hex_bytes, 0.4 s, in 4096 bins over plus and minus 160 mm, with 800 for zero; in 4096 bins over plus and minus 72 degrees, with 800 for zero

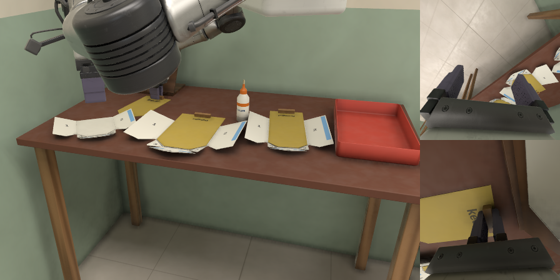R -220 500 1473, 0 100 0, 45 -1 89, 13. L -237 237 746, 0 100 0, -27 0 96, 94. Base. Camera 516, 0 43 90, 100 0 0

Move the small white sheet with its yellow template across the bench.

87E7676387FD8007D6FFF800800800800800800000800800800
